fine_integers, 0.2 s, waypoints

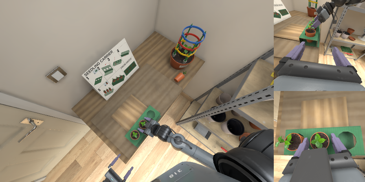R 265 -106 96, 53 31 -79, 50 -86 0, 77. L 117 104 122, 36 -89 -28, -93 -38 1, 94. Base. Head -28 69. Camera 210 -26 959, 32 -17 -93, -46 -89 0
26534,-10562,9603,-27274,-7372,-9271,7736,11714,10359,12190,17379,-11563,12894,9380,0,0,0,-4815,11985

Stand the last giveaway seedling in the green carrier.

25360,-11300,12154,-27288,-7378,-9256,7736,11721,10365,12193,17379,-11564,12895,9380,-11,-5,0,-4814,11980
